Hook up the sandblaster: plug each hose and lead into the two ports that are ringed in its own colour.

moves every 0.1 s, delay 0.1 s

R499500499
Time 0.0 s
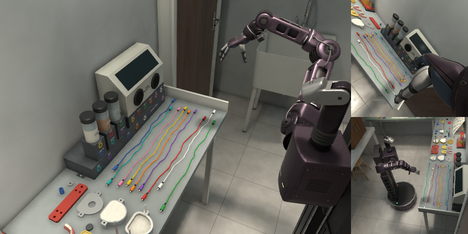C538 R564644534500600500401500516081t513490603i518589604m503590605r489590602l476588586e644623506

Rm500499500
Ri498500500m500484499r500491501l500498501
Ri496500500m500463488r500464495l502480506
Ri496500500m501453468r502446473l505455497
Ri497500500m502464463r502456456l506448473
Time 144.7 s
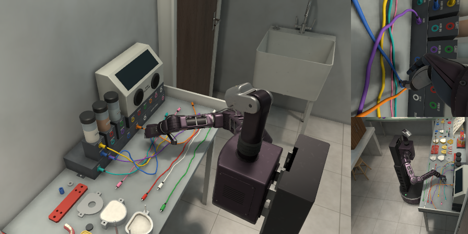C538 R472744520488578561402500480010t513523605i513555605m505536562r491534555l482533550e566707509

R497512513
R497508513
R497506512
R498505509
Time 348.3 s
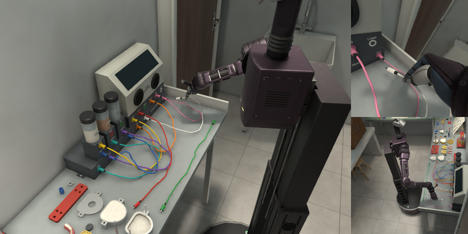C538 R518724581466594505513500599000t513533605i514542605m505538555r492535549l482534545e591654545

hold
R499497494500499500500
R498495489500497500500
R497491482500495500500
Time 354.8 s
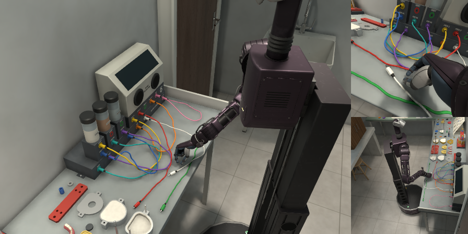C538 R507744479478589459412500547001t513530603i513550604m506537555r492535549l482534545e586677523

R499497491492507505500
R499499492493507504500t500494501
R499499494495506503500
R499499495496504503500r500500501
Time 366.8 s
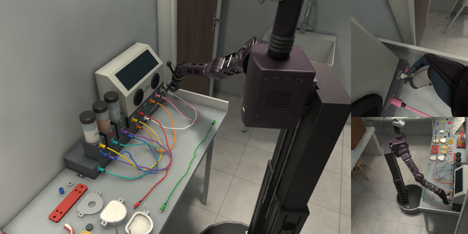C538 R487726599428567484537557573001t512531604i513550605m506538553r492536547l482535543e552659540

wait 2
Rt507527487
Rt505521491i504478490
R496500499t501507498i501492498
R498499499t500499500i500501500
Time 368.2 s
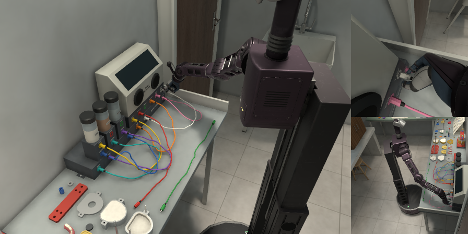C538 R488726598427567484536557573011t513523604i513557606m506537558r492534552l482533547e556661540

R506499496m500500502
Rr500500502
Rm500500501l500500501
Rr500500501
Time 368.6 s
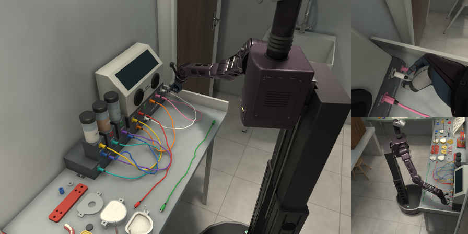C538 R491726597428567483536557574011t513522604i513556606m506537562r492534555l482532549e560662541

Rt500505500i500494500l500501501
hold
R501498498i501493500
Rt500504500i501493500
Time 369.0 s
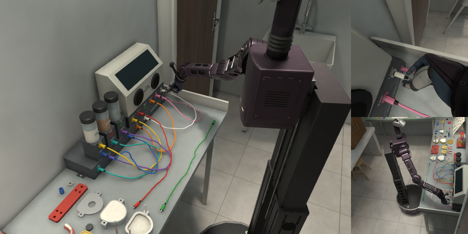C538 R491726597428567483536557574006t513526604i513552606m506536562r492534555l482533550e560662541

Rt500504500i501494500
Rt500504500i501493499
Rt500504500i500498499
Rt500503499i501493498
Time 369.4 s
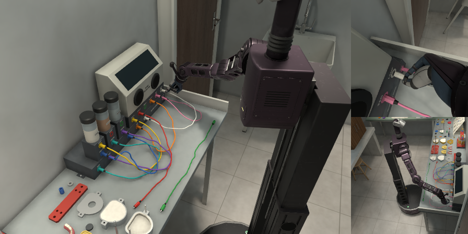C538 R491726597428567483536557574000t513529605i514547606m506537562r492534555l482533550e561662541

Rt501508497i502489496m500500498r500500498l500500499
R498499499t501511496i503484494m500500497l500500498
R497498500t501512496r500500497l501500498
R494498500501500501500i501485494m500500497l501500498
R490498499t500511496m500500497r500500498l501500498
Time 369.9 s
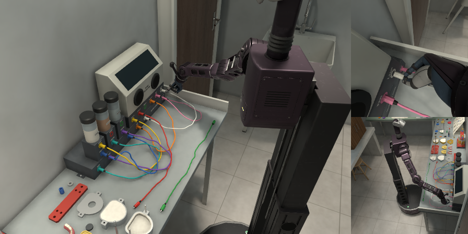C538 R492726597428567483536557573000t514530604i518544606m506537560r492534553l482533548e560661541

R487498498t500510497i497490496r500500498l500500498
R486498498t500510497i496492497m500500497r500500498l500500498
Rt500512496i496491496r500500498l500500498
R489499497t501509498i499492497r500501498
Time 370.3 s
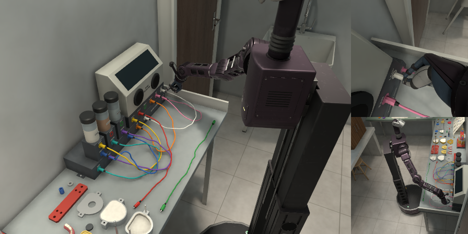C538 R491726598428567484537557574000t512529605i517542605m506537557r492534551l482533546e558661541

hold
hold
hold
R494500498t501504498i501492497m500500501l500501500
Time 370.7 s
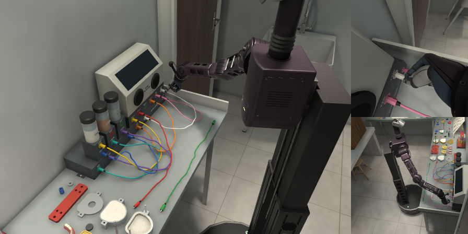C538 R490725598428567484536557574000t512532604i515544606m506537555r492535549l482533545e557661541

R498498499t500501499i500497499m500500501l500501500
R504493500t500499500i500502500m500500499l500499500
R512485501t500497500i500504501m500500499l500499500
R523478498502498499500t500495500i499509501m500500499
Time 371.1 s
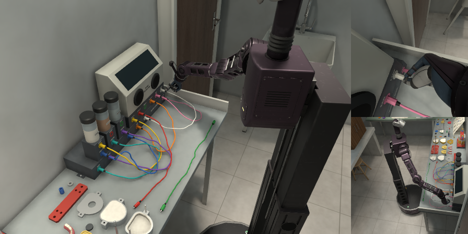C538 R491723598427567484536557574000t512531604i515542605m506537555r492535549l482533545e563661542

R531473493505495498500t500492500i498514500m500500504r500500502l500500501e549486513
R536471488507492497500t500494501i498512500m500500505l500501503e555480512
R537470484509489497500i499507499m500500505r500498503l500500503
R533472483510489497500t500499500m500500504r500498503l500500503
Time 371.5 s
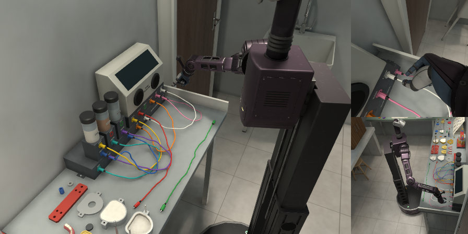C538 R503714596430570484533551580007t512525604i513552606m506536558r492535550l482533546e580656546

R527477484509490497500
R522481487508492498500r500500502
R517486491506494498500l500500501
R509492495l500500501
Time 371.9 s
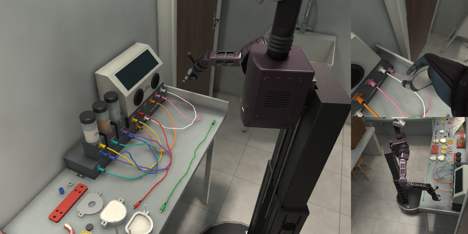C538 R516704590436575484522538590009t512524604i513555606m506536562r492533553l482533548e599649545

Rr500501502
Rl501500501
hold
hold
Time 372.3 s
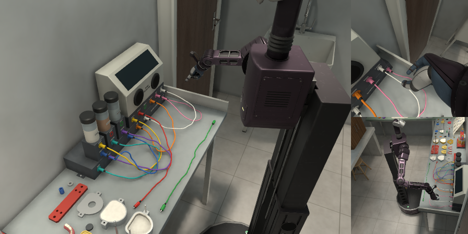C538 R518702589437576484520536591009t512524604i513555606m506536562r492534556l482533550e602648545

hold
R499500499
R499501499
hold
R499500498
hold
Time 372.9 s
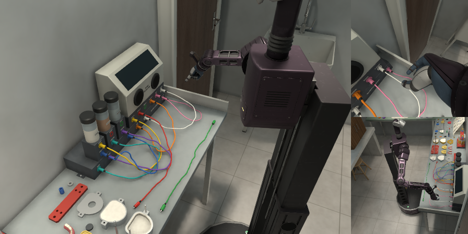C538 R518702589437576484520536591009t512524604i513555606m506536562r492534556l483533550e601648545

hold
B499501495
B496502481
B493504464
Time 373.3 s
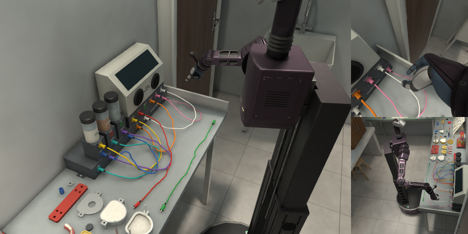C538 R519702589437576484521536591009t512524604i513555606m506536562r492534556l483533550e602648544

B491506453
B491506453
B493504465
B497502484
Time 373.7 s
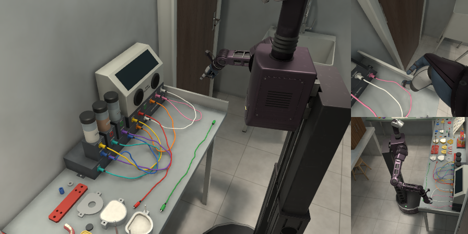C538 R542702594435576493532536588009t512524604i513555606m506536562r492534556l483533550e618648539

hold
hold
hold
hold
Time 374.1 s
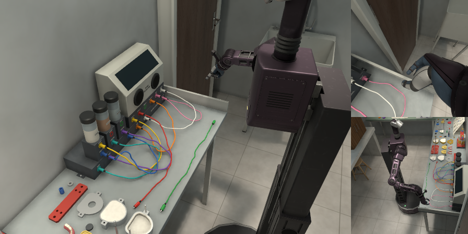C538 R546702595435576494534536587009t512524604i513555606m506536562r492534556l483533550e621648538

hold
hold
hold
hold
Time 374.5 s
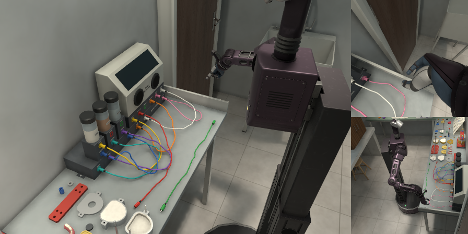C538 R547702594435576494534536587009t512524604i513555606m506536562r492534556l483533550e622648538

R499501499
R502505497503497497500
R508514492507491491500e502508494
R513525487511483484500e503515488
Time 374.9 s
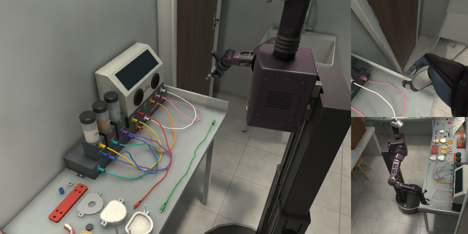C538 R547704594438578494532532589009t512524604i513555606m506536562r492534556l483533550e622650536

R516534481514476478500e503520483
R517541475517471473500e503523478
R516545468519465469500e503527473
R512543463520461466500e501528470
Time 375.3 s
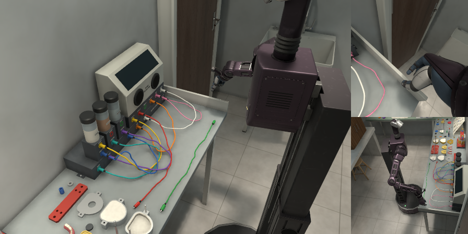C538 R555718587465594495508508599009t512524604i513555606m506536562r492534556l483533550e623657530

R507540459521458465500e499528467
R500533458521459466500e497526467
R494526458520461468500e496524467
R488518460519464472500e495521469
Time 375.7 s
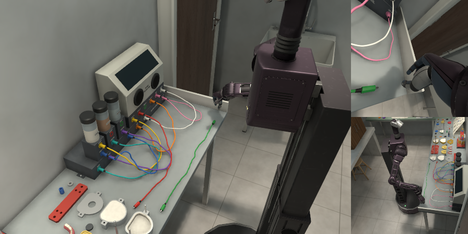C538 R560735571512597519449490586009t512524604i513555606m506536562r492534556l483533550e623668516

R486510466517469477500e494516474
R486505473514476482500e495511480
R489502481510484488500e496508486
R494501490505492494500e498504493
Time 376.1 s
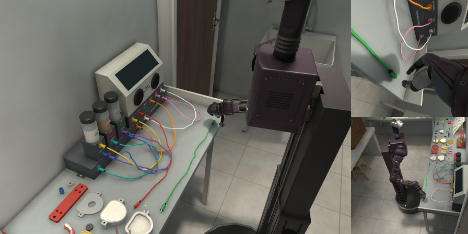C538 R555740557528581552414497551009t512524604i513555606m506536562r492534556l483533550e621676504

hold
R499500499
R499500500500500500500
hold
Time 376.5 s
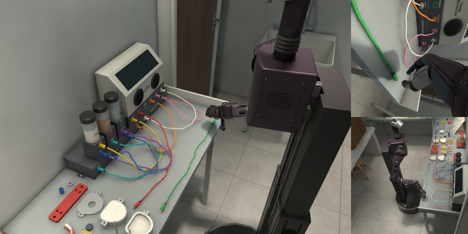C538 R553740555529577558411500545009t512524604i513555606m506536562r492534556l483533550e620677502

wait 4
R500499500
R499499500500500499500
R499499499
hold
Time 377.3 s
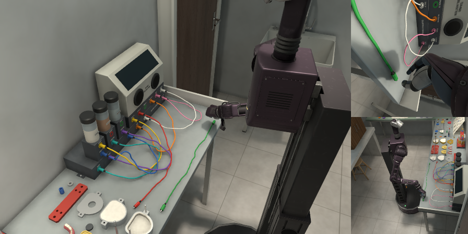C538 R553740555529576558411500545009t512524604i513555606m506536562r492534556l483533550e620677503

hold
R500505500
R500510500
R499515501500499500500
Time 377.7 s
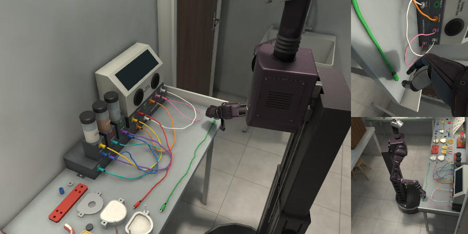C538 R554741555529576558411500545009t512524604i513555606m506536562r492534556l483533550e620677503

R499517501
R499516500501499500500
R499514499
R499509499
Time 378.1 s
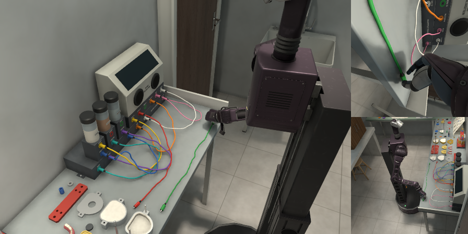C538 R553749556528576559410500543009t512524604i513555606m506536562r492534556l483533550e616680500

R500506499
R500503499
hold
Ri500500499
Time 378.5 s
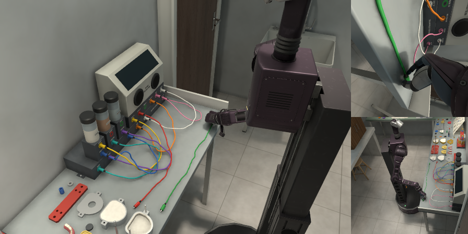C538 R553750556528576559410500543009t512524604i513555606m506536562r492534556l483533550e615680500

hold
Rt501504501i501494500
Rt501504500i501496500
Rt501505500i501495500
Rt501506500i501493500
hold
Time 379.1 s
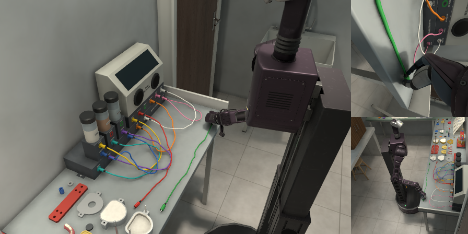C538 R553750556528576559410500543006t512527605i513554606m506536562r492534556l483533550e615680500

Rt501501500
Rt501511496i502487495r500500499l500500499
Rt503521490i505477489m500500497r500500497l500500498
Rt504529485i506470483
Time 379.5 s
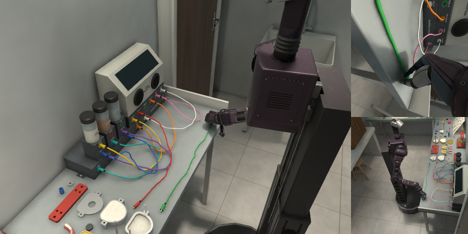C538 R553750556528576559410499543002t512529605i513551606m506536562r492534555l482533550e615680500

Ri506471484l500500498
Rm500500497r499500498l500500498
Rt503527487r499500498
Rm500500497r500500498l501500498
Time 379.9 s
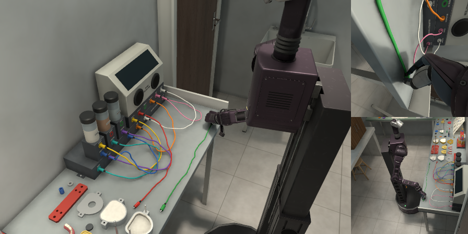C538 R553750556528576559410499543000t513531604i513551606m506537559r492534553l482533547e615680500

R500501499
R500498497m500500497r500500498l500501498
R498493494
R495485491t503524489i505473487m500500498r500500498l500500498
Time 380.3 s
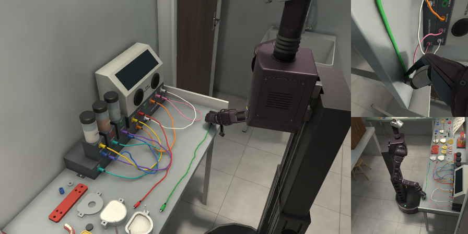C538 R553750556528576559410500543000t512531604i513550606m506537556r492534551l483533545e616680500

R493478489500499499500t502516494i503481492m500501498r500501498l500500498
R489470490499494499500t501512496i502485495
R485465491499490498500l500501499
R483464495499487498500t502515495i503484494r500501499
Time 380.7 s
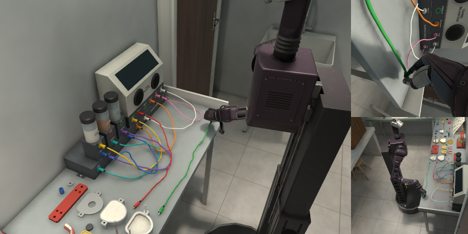C538 R550741552527576559408501540002t512530604i513551606m506538553r492534548l482534543e619678501

R482466498499484497500t502518493i503481492l500501500e507479536
R480470500499482497500t503521491i504478490e502477540
R479474500499482497500t502518493i503481492r499501499e498478539
R477479500499483497500t502516494i503483493e492480536
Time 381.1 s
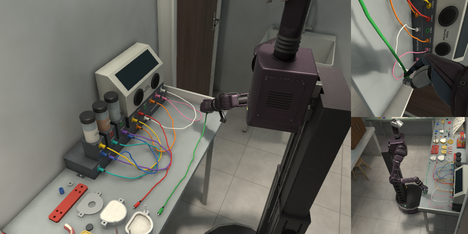C538 R542726551515576563402505518002t512530604i513550606m506538553r492535547l482535543e622670515

R474483500499483497500t502514495i503486494e487481534
R472488499500483498500e482483532
R470492498500483498500e479485530
R467496498499482497500t502515495i502484494e474487526
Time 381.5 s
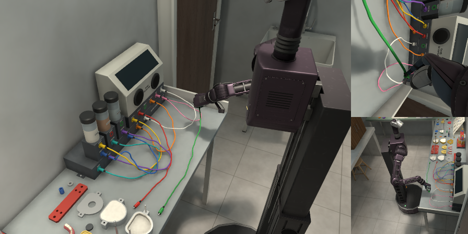C538 R530718551500576565401510489002t513530604i514551605m506538553r491536547l482535543e614661533

R466499498500482497500t502518493i502481492e472489523
R466500498500482497500t503521492i503478491e470490520
R466500497500483497500t503523490i504476489e470491518
R465500497500483497500t503526488i505474487
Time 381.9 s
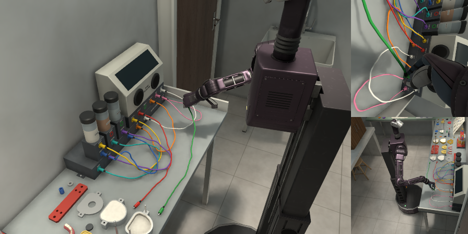C538 R517718550488576564407514466002t513530604i513550605m506538553r491536547l482535543e605658540

R465500497501482498500t504528486i506471485
R466500497501482498500
R466501498501482497500
R467502499501482497500
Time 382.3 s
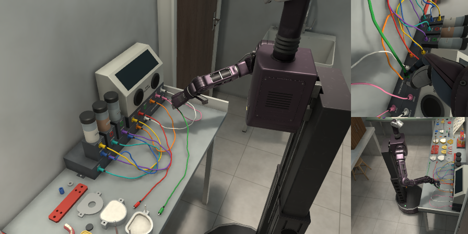C538 R499718549474576559421519441001t513530604i513550606m506538553r491536547l482535543e587654546

R467503500501482498500
R468505501501483498500
R469507503502483498500
R473509506502484498500
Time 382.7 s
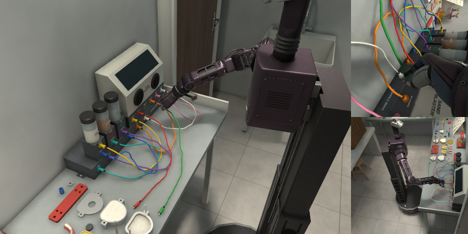C538 R487720550464576553437522425001t513531604i513550606m506538553r491536547l482535543e575651547

R477510508502486499500
R480509508501488499500
R483507506501491500500t503524489i505474487
R488505504501495500500t502516494i503482493
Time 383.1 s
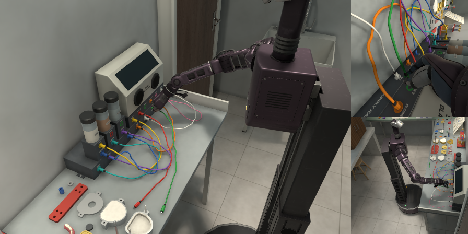C538 R476724554455576547454526415001t513531604i513550606m506538553r491536547l482535543e562653543

R493502502t502512496i503485495
R497500500
hold
Ri501485494
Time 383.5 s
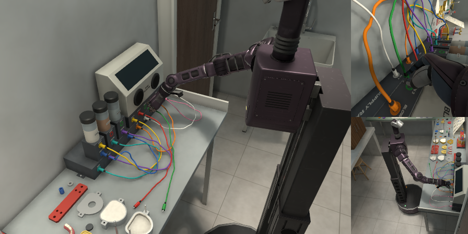C538 R472726555453576546458526413002t513530604i514551606m506538553r491536547l482535543e556655540

hold
hold
hold
R501499499
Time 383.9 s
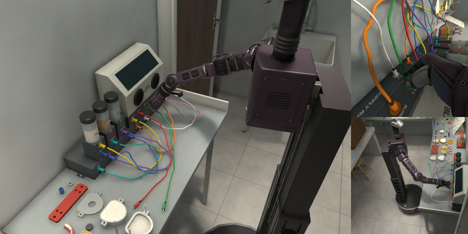C538 R472726555453575546458526413002t514529605i513550606m506538553r491536547l482535543e556655540

R502498499
hold
Rt500514495
hold
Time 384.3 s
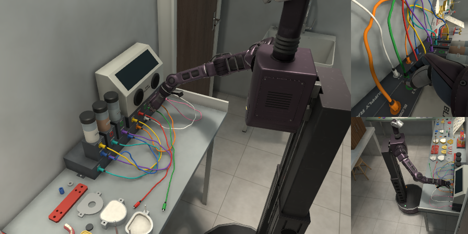C538 R472726555453576546458526413002t514529605i513550606m506538553r491536547l482535543e557655540

hold
R496499501
R493498502
R493498502
